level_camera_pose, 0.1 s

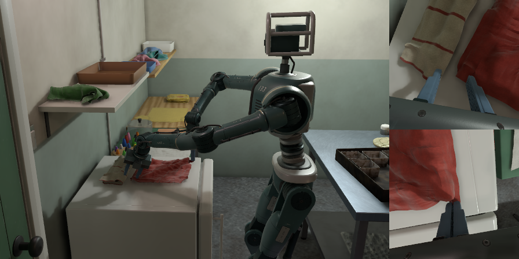R -9 743 1766, 0 100 -1, 5 1 100, 1. L -280 725 1544, -37 87 31, 93 35 14, 44. Base. Camera 773, 0 32 95, 100 0 0
R498686691500600499505501600001 L430681636463587531593535514044 B500500500

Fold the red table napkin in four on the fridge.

R498686691500600499505501600000 L433674637462589524591531528051
